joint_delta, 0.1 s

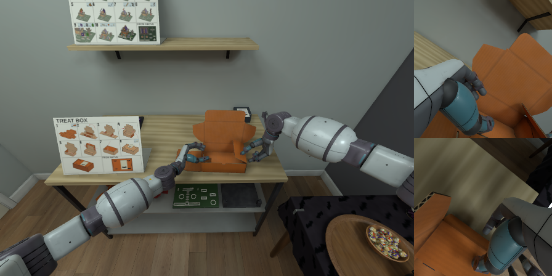R joints 71 48 -74 85 83 -76 122, 714 -226 79, -2 76 -65, 2 -65 -76, 35, tips 21 20 153, 21 96 155, 9 54 93. L joints 40 36 -57 93 -36 -13 155, 737 7 86, 33 -89 -30, -94 -30 -15, 50, tips 22 -23 153, 30 -93 155, 6 -93 155. Torso joints 558. Base. Camera 124 -1 707, 76 -1 -65, -1 -100 0

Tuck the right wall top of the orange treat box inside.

R512483491506476483530501t500500500i500499500m500500500 L502497498490501506500506t493503500i500501500m498494501 T499
